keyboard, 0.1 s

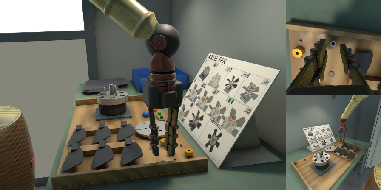R 44 318 598, -1 100 0, -94 -1 -34, 28. Base. Camera 387, -1 28 96, 100 3 0

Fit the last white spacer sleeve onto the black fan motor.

> f3 q2
